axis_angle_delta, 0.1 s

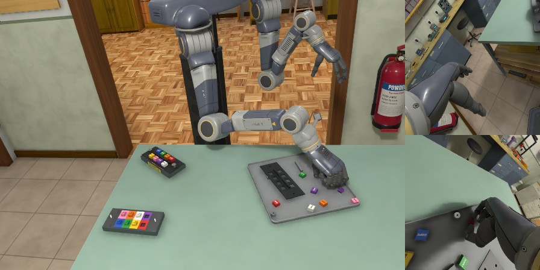R 602 -219 7, 0 0 -100, 100 6 0, 10, tips 18 29 106, 18 64 108, 7 44 74, -10 40 66, -21 39 60. L 371 201 138, 0 0 -100, -100 0 0, 96, tips 15 12 123, 21 -106 124, 4 -106 125, -13 -107 122, -28 -104 102. Base. Camera 940 -1014 775, -62 56 -55, 72 68 -12

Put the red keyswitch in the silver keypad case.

right position: 0.0 0.0 -0.3; thumb: 0.0 -0.1 0.1; index: 0.0 0.0 0.0; middle: 0.0 0.0 0.0; ring: 0.0 0.0 -0.1; little: 0.0 0.0 0.0
left position: 0.0 0.0 0.0
base: 0.0 0.0 0.0
